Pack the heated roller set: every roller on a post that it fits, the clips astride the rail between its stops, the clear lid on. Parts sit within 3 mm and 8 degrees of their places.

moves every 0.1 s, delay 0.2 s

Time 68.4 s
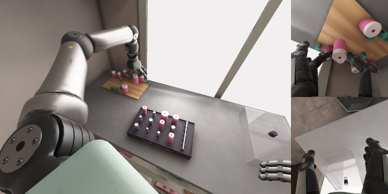C544 R615609261500600499424500565126t500425645i523574647m500574647r477574647e628516192 L485616426501598521400502495033t500527644i523420644m500477646r477417643e442537351 E540544

L545490469500502499500e521486500
L540490465500502500500e517486498
L537490462500502500500e515488498
L534491458500502500500e513487497
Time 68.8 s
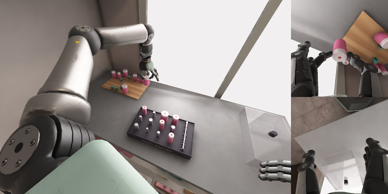C544 R614609261500600499424500565126t500425645i523574647m500574647r477574647e628516192 L505613414502598521400502498033t500527644i523422645m500477646r477422645e450532351 E540544

L530491456500502500500e512485496
L526490452500502500500e510485496
L523490450499502500500e510482494
L519491449499502500500e510483494
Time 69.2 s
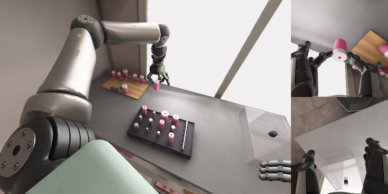C544 R614609261500600499424500565126t500425645i523574647m500574647r477574647e628516192 L520609397502598521400502501033t500527644i523422645m500477646r477422645e455525350 E540544

L516492448e510483493
L513492448499502499500e510481492
L510492448e511484492
L508492447500501500500e512487493
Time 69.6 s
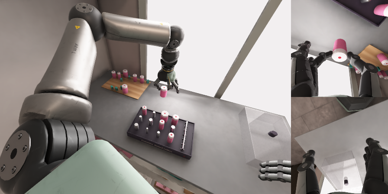C543 R614609261500600499424500565126t500425645i523574647m500574647r477574647e628516192 L530605373503598521400502504033t500527644i523422645m500477646r477422645e459515346 E540544

L508493445500502500500e515482489
L506493447e516480488
L505494446499501500500
L504500447499501500500
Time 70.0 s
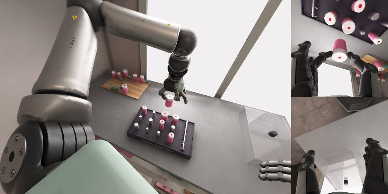C543 R615609261500600499424500565126t500425645i523574647m500574647r477574647e628516192 L534602350504598522400502507033t500527644i523422645m500477646r477422645e464507342 E540544

L503508451499501500500
L502515466499501500500
L501518481
L500511493
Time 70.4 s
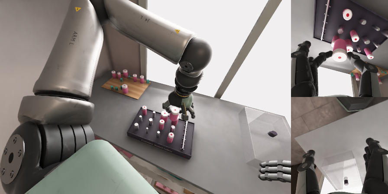C543 R615609261500600499424500565126t500425645i523574647m500574647r477574647e628516192 L536604329504598521400502508033t500527644i523422645m500477646r477422645e473506340 E540544

L499503498
hold
hold
hold
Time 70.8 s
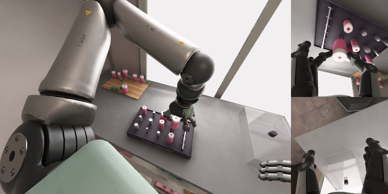C543 R614609261500600499424500565126t500425645i523574647m500574647r477574647e628516192 L537608326504598521400502508033t500527644i523422645m500477646r477422645e475507340 E540544

hold
L498500501
L498501501
L498500501
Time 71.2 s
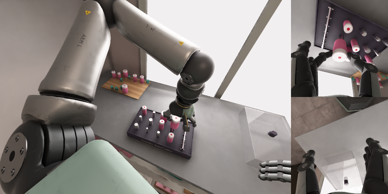C543 R615609261500600500424500565126t500425645i523574647m500574647r477574647e628516192 L537608326504598521400502508033t500527644i523422645m500477646r477422645e475507341 E540544

hold
hold
L499501499
L499502499500500501500
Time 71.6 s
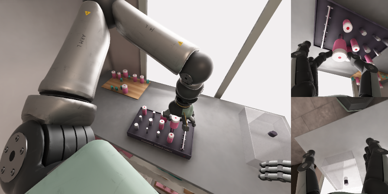C543 R615609261500600500424500565126t500425645i523574647m500574647r477574647e628516192 L536608326504598521400502508033t500527644i523422645m500477646r477422645e474508341 E540544

L499503499e506499498
L499504498501500501500
L499505498501500500500
L499507499
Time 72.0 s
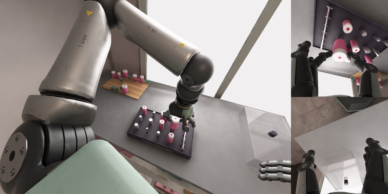C543 R615609261500600499424500565126t500425645i523574647m500574647r477574647e628516192 L536610326502598521400501508033t500527644i523422645m500477646r477422645e476507340 E540544

L499511500
L499515500
L499517500
L499518499
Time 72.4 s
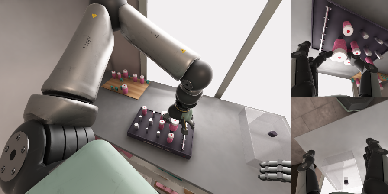C543 R615609261500600500424500565126t500425645i523574647m500574647r477574647e628516192 L536615326503598522400501508033t500527644i523422645m500477646r477422645e478510342 E540544

L499514499
L499510499t500484495m500523492
L499506500t500494499m500508498
L499503500t500501500m500500501
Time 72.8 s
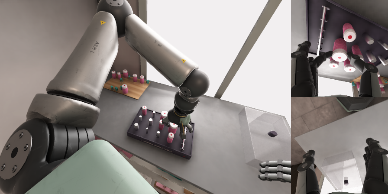C543 R615609261500600500424500565126t500425645i523574647m500574647r477574647e628516192 L536622326502598522400501508033t500527644i523422645m500477646r477422645e481514343 E540544

Lm500499500
Lt500501500
Lt500501500m500500499
Lt500503500m500498500
Lt500506500i500492496m500494500r500492496
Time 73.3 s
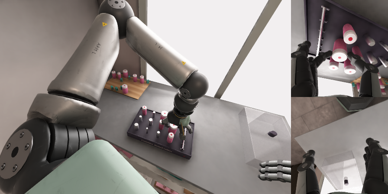C543 R615609261500600500424500565126t500425645i523574647m500574647r477574647e628516192 L536622326503598522400501508037t500529645i523422645m500474647r477422645e481515343 E540544

Lt500506500i500486492m500493500r500486493
Lt500503500i500481488m500495500r500486492
L499496500i500484489r500487491
L499488500t500499500i500488491r500488491
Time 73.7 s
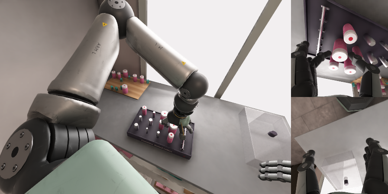C543 R614609261500600499424500565126t500425645i523574647m500574647r477574647e628516192 L536622326503598522400501508045t500533645i523416642m500470646r477416642e481515343 E540544

L497480506500501500500e488488496
L491476521501505500500i500496497e473487499
L486479536502509499500t500498500i500497498m500502500r500496497e461494504
L482490546502511499500t500498500i500499499m500504500r500498498e457504508
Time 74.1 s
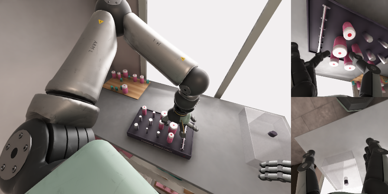C543 R614609261500600499424500565126t500425645i523574647m500574647r477574647e628516192 L536618327503598522400501509048t500534645i523400631m500468646r477401632e478512342 E540544

L479499552503512499500t500499500m500501500e456512509
L479503553503512499500t500499500m500502500e458515507
L479503553503514499500t500493499i500500499m500509498r500502502
L480502552503515499500t500500501i500497497m500501500r500499500e460523505
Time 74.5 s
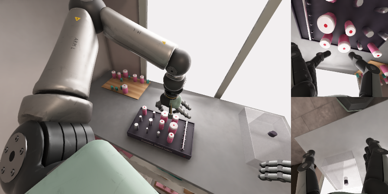C543 R615609261500600500424500565126t500425645i523574647m500574647r477574647e628516192 L529613345507597523403502524044t500533645i523399631m500470646r477398630e460513345 E540544

L479503552504515499500t500499500i500497498m500499500e462532506
L479503553504515499500i500498498e465532504
L480503552503515499500i500496496e471527501
L480502552503515498500r500499499e476524499
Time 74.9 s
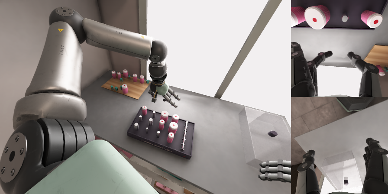C543 R615609261500600500424500565126t500425645i523574647m500574647r477574647e628516192 L521614369514596525410502544040t500531645i523401633m500473646r477397629e441523348 E540544

L479502552503515498500
L479502552503516498500
L480503552503516498500
L480503552503515498500
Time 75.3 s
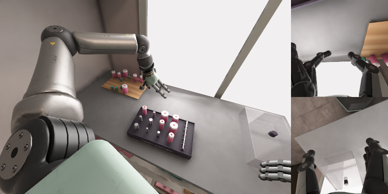C543 R615609261500600499424500565126t500425645i523574647m500574647r477574647e628516192 L511616394523595523424502565042t500531645i523398629m500471646r477399630e429534347 E540544

L480502552503514498500
L481502551503513498500
L481502551503513498500e527511511
L481503549502512498500
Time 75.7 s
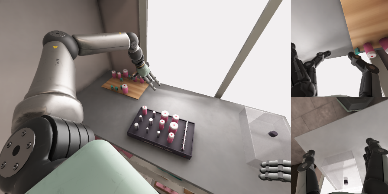C544 R615609261500600499424500565126t500425645i523574647m500574647r477574647e628516192 L504618414530593520439503579042t500531645i523397629m500471646r477399631e430536348 E540544

L482505545501510498500
L486502536502507499500
L489499526502504500500
L494497513501502500500
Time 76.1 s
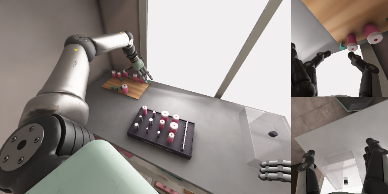C544 R615609261500600499424500565126t500425645i523574647m500574647r477574647e629516192 L496620435537592515454503589042t500531645i523397629m500471646r477399631e445540352 E540544

hold
L499498499
hold
hold
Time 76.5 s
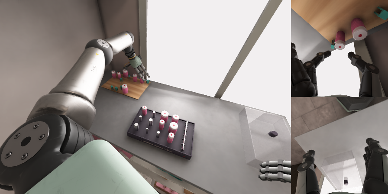C544 R614609261500600499424500565126t500425645i523574647m500574647r477574647e628516191 L493620443538592515458503591042t500531645i523397629m500471646r477399631e457544354 E540544

hold
hold
L500498497
L500498496
hold
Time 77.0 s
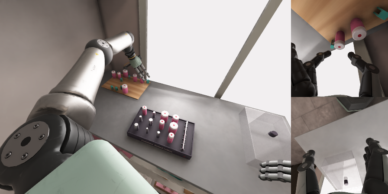C544 R615609261500600499424500565126t500425645i523574647m500574647r477574647e628516192 L493620443537592515458502591042t500531645i523397629m500471646r477399631e457544354 E540544

hold
hold
L500505497
L500512497
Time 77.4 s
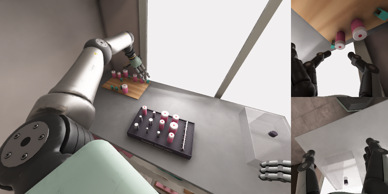C544 R615609261500600499424500565126t500425645i523574647m500574647r477574647e628516192 L493619443537592515458502591042t500531645i523397629m500471646r477399631e456544354 E540544

L499516498
L499516498t500499500m500501500
L500511498t500495500m500504500
L500507497
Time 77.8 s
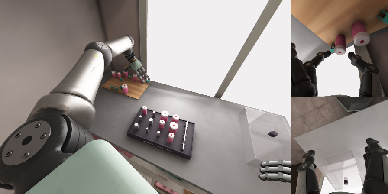C544 R615609261500600499424500565126t500425645i523574647m500574647r477574647e628516192 L493626443537592515458502591042t500531645i523397629m500471646r477399631e456547354 E540544

Lm500504500
L500499498t500495500m500504500
Lt500495500m500504500
L500499498
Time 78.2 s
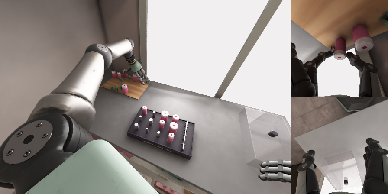C544 R615609261500600499424500565126t500425645i523574647m500574647r477574647e628516192 L493628442537592515458502591033t500526645i523397629m500475646r477399631e456548354 E540544

Lt500495500m500504500
Lt500496499i500501501m500506499r500499499
Lt500489496i500504503m500518494r500502501
Lt500482492i500506505m500529487r500505504
Lt500480492i500506505m500530486r500507505
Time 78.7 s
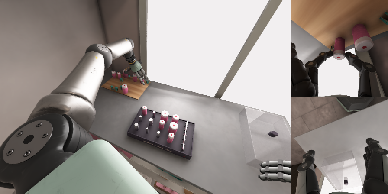C544 R615609261500600499424500565126t500425645i523574647m500574647r477574647e628516192 L493628442537592515458502591028t500523645i523398629m500477646r477399631e456548354 E540544

Lt500480492i500506505m500531486r500506504
Li500506505r500504503
Li500507505
Li500507504r500499499
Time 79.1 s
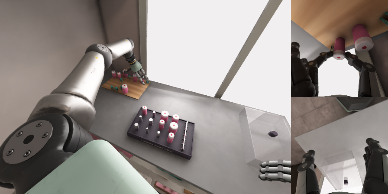C544 R615609261500600499424500565126t500425645i523574647m500574647r477574647e628516192 L493628442537592515458502591025t500521644i523404634m500479646r477409639e456548354 E540544

L500497498i500507504
L500491496i500507504
L501484492i500507504r500498499
L504482477500503500500
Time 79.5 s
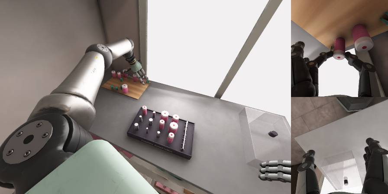C544 R615609261500600499424500565126t500425645i523574647m500574647r477574647e628516191 L493628442537592515458502591025t500521644i523413640m500479646r477414642e455547354 E540544

L507483460500506500500i500507503e454489493
L509484451500509500500e452493490
L510486448500511500500
L511489447500511500500
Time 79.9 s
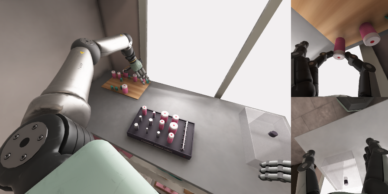C544 R614609261500600499424500565126t500425645i523574647m500574647r477574647e628516191 L495622433538592513462502592025t500521644i523419643m500479646r477412641e442543352 E540544

L512489448500512500500
L511490448499513500500
L511489447499513500500
L511489447499513500500
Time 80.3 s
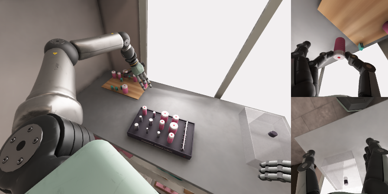C544 R615609261500600499424500565126t500425645i523574647m500574647r477574647e629516192 L500617409540592507480501598025t500521644i523422644m500479646r477412640e423542346 E540544

L511489449499513500500
L510490449499513500500
L510490449500512500500e491495494
L511489447500512500500
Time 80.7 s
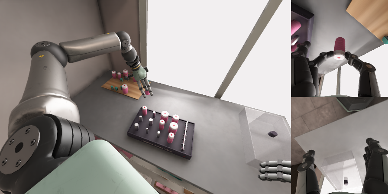C543 R615609261500600499424500565126t500425645i523574647m500574647r477574647e629516192 L505613386540592499499501600025t500521644i523422644m500479646r477412640e416543342 E540544

L511489449499512500500
L511490449499511500500
L510492452499510499500
L507498462499507500500
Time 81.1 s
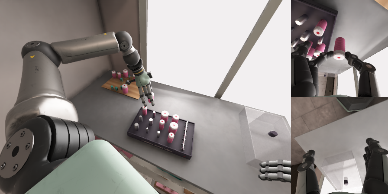C543 R615609261500600499424500565126t500425645i523574647m500574647r477574647e629516192 L509609367539592493515501599025t500521644i523422644m500479646r477412640e414541341 E540544

L505504475499504500500
L503504487
hold
L499499499
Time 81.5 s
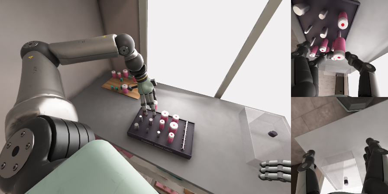C543 R615609261500600499424500565126t500425645i523574647m500574647r477574647e628516192 L512608351538592488525502597025t500521644i523422644m500479646r477412640e413542341 E540544

hold
L500500499
L500502500
L500504501499500501500
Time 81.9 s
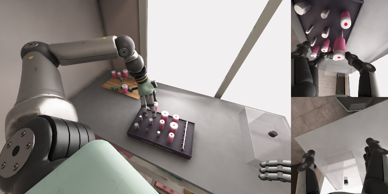C543 R615609261500600499424500565126t500425645i523574647m500574647r477574647e628516192 L512609349538592488526502597025t500521644i523422644m500479646r477412640e413542340 E540544

L500506500
L500508499
L500511499
L500514499
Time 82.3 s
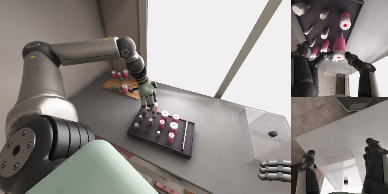C543 R615609261500600499424500565126t500425645i523574647m500574647r477574647e628516192 L513611350538592487525503597025t500521644i523422644m500479646r477412640e414542341 E540544

L499517499
L499518499e501501501
L500514499
L500509499t500485495m500524491
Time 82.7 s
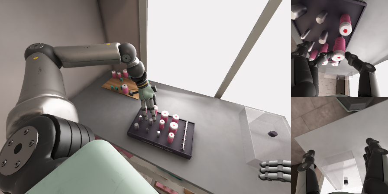C543 R615609261500600499424500565126t500425645i523574647m500574647r477574647e628516192 L513617350537592487526503597025t500521644i523422644m500479646r477412640e414544341 E540544

L500506499t500495499m500509498
L500503499t500501500m500500501
Lm500499500
Lt500501500
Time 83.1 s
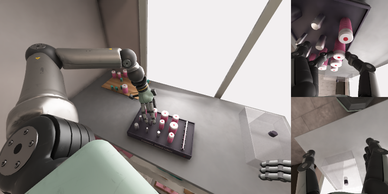C543 R615609261500600499424500565126t500425645i523574647m500574647r477574647e628516192 L513622350538592487526503597026t500522645i523422644m500478646r477412640e415544342 E540544

Lm500500499
Lt500503500i500497499m500498500r500498499
Lt500505500m500496500
Lt500506500m500496500
Lt500504500i500492496r500495496
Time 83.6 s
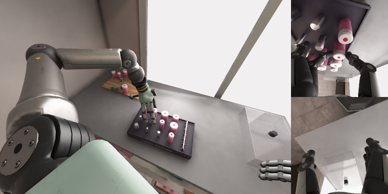C543 R615609261500600499424500565126t500425645i523574647m500574647r477574647e628516192 L513622350538592487526503597032t500525645i523420644m500475646r477411640e414544342 E540544

Li500486492r500492494
Li500484490r500492494
Li500486490r500491493
Li500490493r500494495
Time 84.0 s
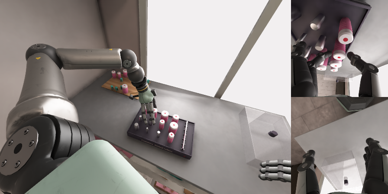C543 R615609261500600499424500565126t500425645i523574647m500574647r477574647e628516192 L513622350538592487526503597039t500529645i523408637m500472646r477404635e414544342 E540544

Li500494495
L499495499i500496497
L500488499r500498498
L498481506500498500500r500499499
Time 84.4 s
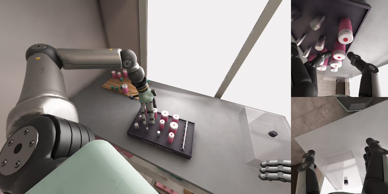C543 R615609261500600499424500565126t500425645i523574647m500574647r477574647e628516192 L513622350537592487526503597039t500529645i523399631m500472646r477399630e414544342 E540544

L493476519500494500500
L488480533500490500500t500502500m500498500r500498498
L484490542500488500500r500498498
L482500547500486500500
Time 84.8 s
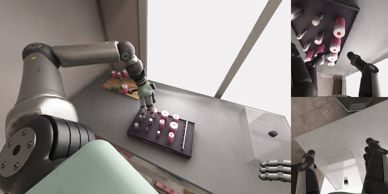C543 R615609261500600499424500565126t500425645i523574647m500574647r477574647e628516192 L511614356539592489520503598039t500529645i523397629m500472646r477399631e413543341 E540544

L482503548501485500500
L483503548501484500500
L483502548501483500500e503497502
L483503547501483500500
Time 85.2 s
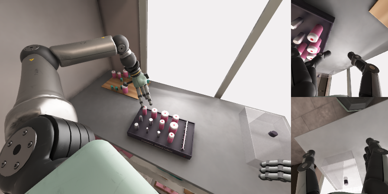C543 R615609261500600499424500565126t500425645i523574647m500574647r477574647e628516192 L503614377540592497499503600042t500531645i523397629m500470646r477399631e412544340 E540544

L483503547501484500500
L483504546501483500500
L483503548501482500500
L483502548501483501500
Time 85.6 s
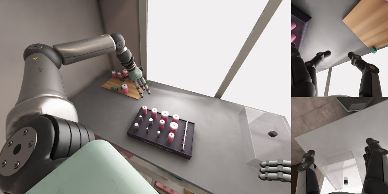C543 R615609261500600499424500565126t500425645i523574647m500574647r477574647e629516192 L496616398540591507474503597043t500531645i523397629m500470646r477399631e414544341 E540544

L484502547501484501500
L484502547501484500500e523495511
L484503547501484500500e527496512
L484502547501485500500e532498513
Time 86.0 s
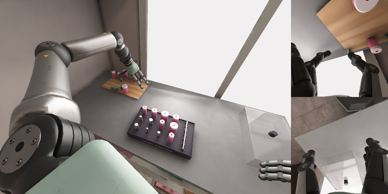C543 R615609261500600499424500565126t500425645i523574647m500574647r477574647e629516192 L489617420536592517451503587043t500531645i523397629m500470646r477399631e420543345 E540544

L484503546501486500500
L486503540501489500500
L489503531501493501500
L493500518501496501500
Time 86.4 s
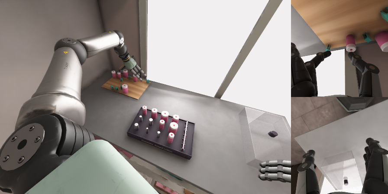C544 R615609261500600499424500565126t500425645i523574647m500574647r477574647e628516192 L481619442532591525432503573043t500531645i523397629m500470646r477399631e438543351 E540544

L497498506
hold
hold
hold
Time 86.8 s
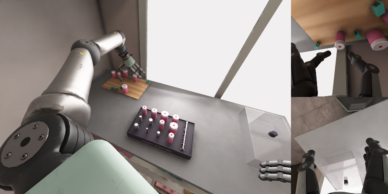C544 R614609261500600499424500565126t500425645i523574647m500574647r477574647e628516192 L478620448530592527429502571043t500531645i523397629m500470646r477399631e445544353 E540544

hold
hold
L501498498
hold
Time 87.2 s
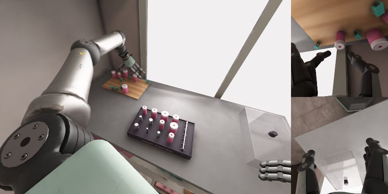C544 R615609261500600499424500565126t500425645i523574647m500574647r477574647e628516192 L479620448530591527429502571043t500531645i523397629m500470646r477399631e445544353 E540544

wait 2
L500505497
L500513497
L499517497
L499516498t500499500m500501500r500498498
